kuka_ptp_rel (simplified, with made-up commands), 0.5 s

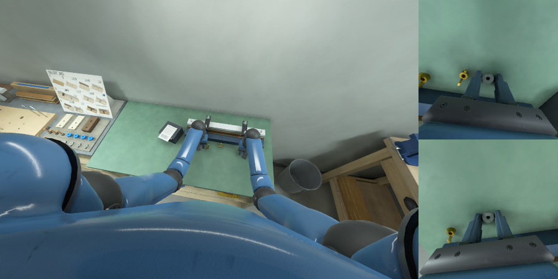R joints -9 14 77 0 -91 10, 517 -144 12, 0 0 -100, 0 100 0, 32. L joints -9 15 75 0 -91 9, 524 146 12, 0 0 -100, 0 100 0, 32. Torso joints 804. Base. Camera 95 12 854, 50 9 -86, 17 -99 0

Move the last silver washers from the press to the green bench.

R: PTP_REL {A1 -0.07, A2 0.18, A3 10.55, A4 -0.08, A5 -10.69, A6 -6.36}
L: PTP_REL {A1 0.01, A2 0.00, A3 10.98, A4 -0.06, A5 -10.96, A6 -4.36}
L: GRIP(31.6)
